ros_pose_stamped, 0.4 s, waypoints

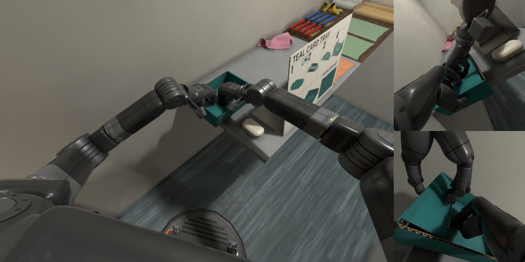R 609 42 816, 17 19 -97, 62 74 25, 0, tips 10 44 119, 21 48 125, 3 52 125, -13 51 122, -27 53 109. L 532 91 858, 22 -13 -97, -82 51 -26, 38, tips 15 -21 124, 21 -73 125, 4 -75 125, -13 -73 121, -27 -75 109. Base. Head 14 52. Camera 96 19 1337, 54 15 -83, 24 -97 -2
right_pose: {position: {x: 0.6087, y: 0.0419, z: 0.8157}, orientation: {x: 0.341, y: 0.932, z: 0.118, w: 0.047}}
right_gripper: {position: 0.0000}
right_thumb: {thumb_x: 0.0097, thumb_y: 0.0438, thumb_z: 0.1193}
right_index: {index_x: 0.0214, index_y: 0.0484, index_z: 0.1250}
right_middle: {middle_x: 0.0031, middle_y: 0.0523, middle_z: 0.1249}
right_ring: {ring_x: -0.0128, ring_y: 0.0506, ring_z: 0.1219}
right_little: {little_x: -0.0274, little_y: 0.0533, little_z: 0.1095}
left_pose: {position: {x: 0.5323, y: 0.0915, z: 0.8582}, orientation: {x: -0.484, y: 0.865, z: -0.112, w: 0.065}}
left_gripper: {position: 0.0376}
left_thumb: {thumb_x: 0.0148, thumb_y: -0.0214, thumb_z: 0.1236}
left_index: {index_x: 0.0207, index_y: -0.0728, index_z: 0.1248}
left_middle: {middle_x: 0.0041, middle_y: -0.0753, middle_z: 0.1245}
left_ring: {ring_x: -0.0127, ring_y: -0.0730, ring_z: 0.1215}
left_little: {little_x: -0.0271, little_y: -0.0750, little_z: 0.1092}
base: {forward: 0.0000, left: 0.0000, turn_left: 0.000}
head: {pan: 0.245, tilt: 0.909}

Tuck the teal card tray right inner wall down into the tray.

right_pose: {position: {x: 0.6061, y: 0.0415, z: 0.8074}, orientation: {x: 0.341, y: 0.932, z: 0.112, w: 0.041}}
right_thumb: {thumb_x: 0.0090, thumb_y: 0.0448, thumb_z: 0.1190}
right_index: {index_x: 0.0218, index_y: 0.0485, index_z: 0.1245}
right_middle: {middle_x: 0.0032, middle_y: 0.0521, middle_z: 0.1258}
right_ring: {ring_x: -0.0124, ring_y: 0.0513, ring_z: 0.1215}
right_little: {little_x: -0.0274, little_y: 0.0535, little_z: 0.1095}
left_pose: {position: {x: 0.5334, y: 0.0918, z: 0.8438}, orientation: {x: -0.488, y: 0.872, z: -0.037, w: 0.022}}
left_gripper: {position: 0.0217}
left_thumb: {thumb_x: 0.0159, thumb_y: -0.0257, thumb_z: 0.1236}
left_index: {index_x: 0.0208, index_y: -0.0709, index_z: 0.1248}
left_middle: {middle_x: 0.0041, middle_y: -0.0751, middle_z: 0.1255}
left_ring: {ring_x: -0.0127, ring_y: -0.0711, ring_z: 0.1215}
left_little: {little_x: -0.0271, little_y: -0.0731, little_z: 0.1092}
base: {forward: 0.0000, left: 0.0000, turn_left: -0.001}
